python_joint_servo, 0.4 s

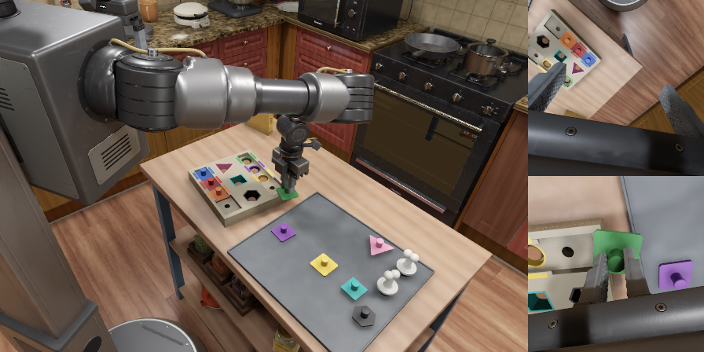R joints 75 47 -107 93 -62 -12 -17, 476 -369 81, 0 0 -100, -47 -88 0, 19. L joints 136 5 -92 125 -61 37 -141, 315 15 490, 0 0 -100, 0 100 0, 110. Torso joints 914. Base. Camera -353 -615 832, 72 28 -64, 38 -92 2
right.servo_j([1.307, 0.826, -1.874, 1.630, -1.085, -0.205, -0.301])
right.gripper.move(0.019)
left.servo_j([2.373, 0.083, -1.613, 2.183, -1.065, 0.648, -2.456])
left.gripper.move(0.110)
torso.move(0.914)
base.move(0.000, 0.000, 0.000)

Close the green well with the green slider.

right.servo_j([1.333, 0.662, -1.916, 1.533, -1.071, -0.169, -0.415])
right.gripper.move(0.000)
left.servo_j([2.376, 0.081, -1.610, 2.180, -1.066, 0.653, -2.456])
torso.move(0.913)
